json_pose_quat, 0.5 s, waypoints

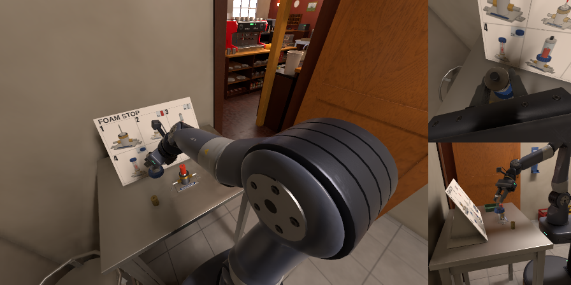R 486 152 166, 53 48 -70, 66 -75 -1, 35. Camera 18 117 580, 70 -33 -63, -43 -91 0
{"arm": {"position": [0.486, 0.152, 0.166], "rotation": [0.143, -0.862, -0.324, -0.363], "gripper": 0.035}}

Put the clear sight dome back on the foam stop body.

{"arm": {"position": [0.470, 0.059, 0.194], "rotation": [0.108, -0.888, -0.247, -0.372], "gripper": 0.000}}
